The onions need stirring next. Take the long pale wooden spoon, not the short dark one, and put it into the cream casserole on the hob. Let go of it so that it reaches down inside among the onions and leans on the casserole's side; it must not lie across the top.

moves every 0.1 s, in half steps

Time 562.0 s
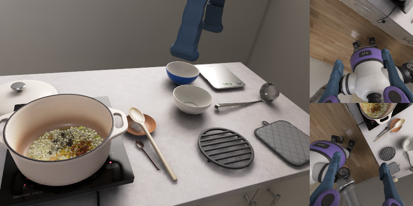C535 R519527323500600500543500590100e593501322 L481535250500600500543500590100e471496172

hold
R502514510e503514519
R506534525500502500492e507532544
R512558540500506500500
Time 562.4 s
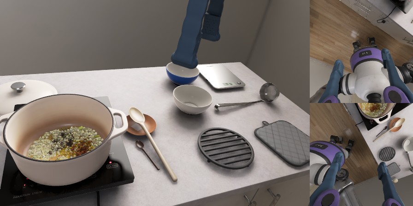C535 R519530325500600500543500590092e594504327 L481535249500600500543500590100e471496172

R514576551500510500484
R516586551500516500500
R517588549500520500479
R515590549500524500500
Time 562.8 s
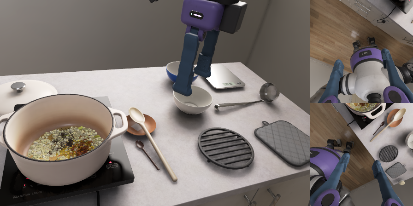C535 R523551337500600500555500583058e600516336 L481535249500600500543500590100e471496172

R515592547500526500482e524552528
R516592543502528500500
R514592541502530500495
R512594538500530500500e517550519
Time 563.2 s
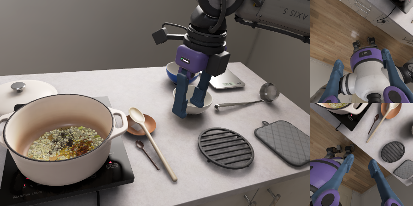C535 R526572347500600500573501569041e605529343 L481535249500600500543500590100e471496172

R511596536500530498500
R511596532502528498500
R510598530502524500500
R506598527500520500500e503518507
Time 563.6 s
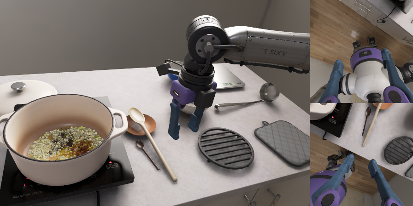C535 R528594354500600500585500553041e608538345 L481535250500600500543500590100e471496172

R504598525500516500500
R501592522502510500500
R499582518
R500566512
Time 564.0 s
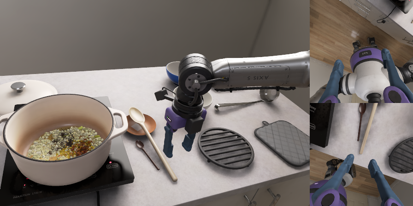C535 R529612358500600500588500547041e607542348 L481535250500600500543500590100e471496172

R499548508
R497528504
hold
R500500500
hold
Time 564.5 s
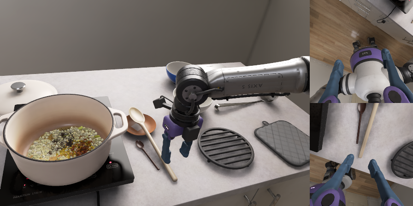C535 R528619360500600500588500548041e605544349 L481535250500600500543500590100e471496172

R500500500500500500482
R494508511502500500500
R488518526504500503500
R482532536507500505500
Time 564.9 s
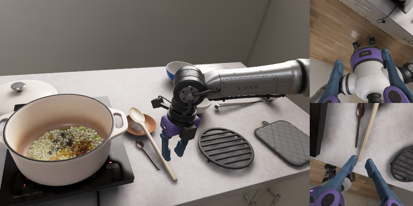C535 R527622363499600502588500548023e604546351 L481535250500600500543500590100e471496172

R480544539511502506500
R483548532509502505500
R489546521504500503500
R496540514
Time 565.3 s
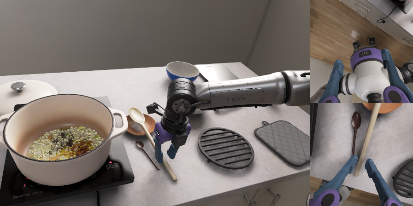C535 R523632369496600507588500547023e602554354 L481535250500600500543500590100e471496172

R497532508
R497520504
R500512500
hold
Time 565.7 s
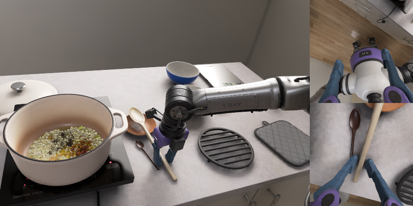C535 R523637370496600507588500547023e601557355 L481535250500600500543500590100e471496172

hold
R498500500500500500490
hold
R500500500
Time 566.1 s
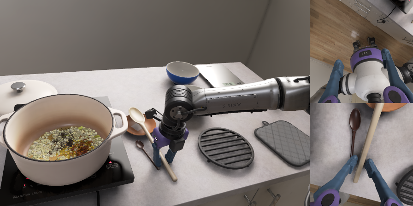C535 R523637370496600507588500547016e601558355 L481535250500600500543500590100e471496172

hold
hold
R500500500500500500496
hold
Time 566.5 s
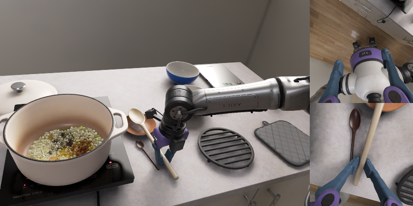C535 R523637370496600507588500547008e601557355 L481535250500600500543500590100e471496172

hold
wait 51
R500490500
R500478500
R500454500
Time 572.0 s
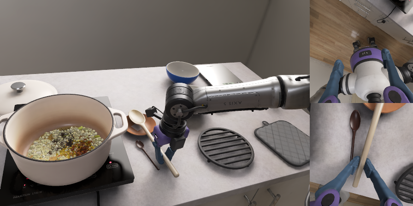C535 R523634370496600507588500547008e601556354 L481535250500600500543500590100e471496172

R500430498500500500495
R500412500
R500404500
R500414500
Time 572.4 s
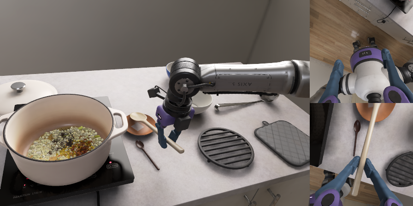C535 R523616370496600507588500547009e603549352 L481535250500600500543500590100e471496172

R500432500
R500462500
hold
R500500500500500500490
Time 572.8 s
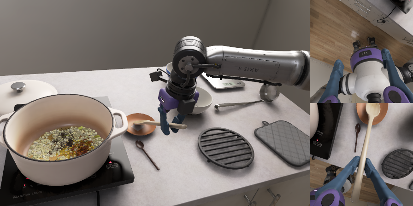C535 R523606370496600507588500547009e604548351 L481535250500600500543500590100e471496172

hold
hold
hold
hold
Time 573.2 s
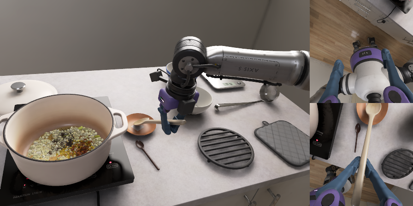C535 R523606370496600507588500547000e604548351 L481535250500600500543500590100e471496172

hold
R500520500
R500542500
R498558502
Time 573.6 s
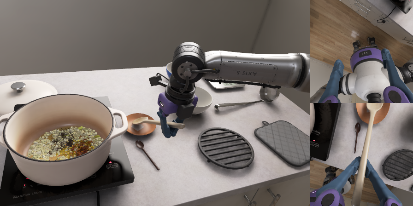C535 R523611370496600507588500547000e604549352 L481535249500600500543500590100e471496172

R500570502
R500576500
R500574500
R500564502
